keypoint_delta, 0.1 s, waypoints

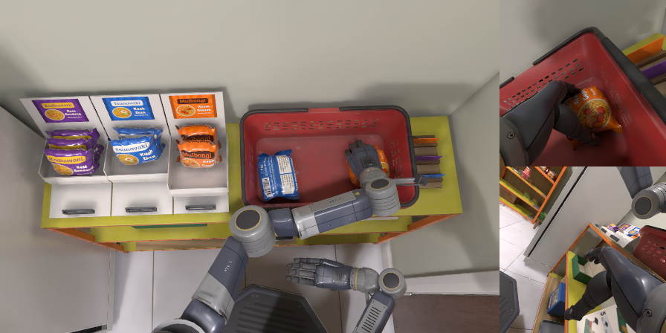R 165 1335 34, -49 87 8, -86 -50 12, 96, tips 16 -18 120, 21 111 121, 4 112 123, -12 112 119, -28 110 98. L 316 1201 326, 12 99 5, 17 3 -99, 87, tips 16 9 124, 20 -94 126, 4 -93 125, -12 -94 121, -28 -95 107. Base. Camera 2061, 0 96 26, 100 0 0

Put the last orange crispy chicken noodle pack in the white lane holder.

R499500499501500501501501501t499499500i500500500m500500500r500500500l500500500 L499501499497500523506500480t500484503i500509500m500504500r500504500l500504501
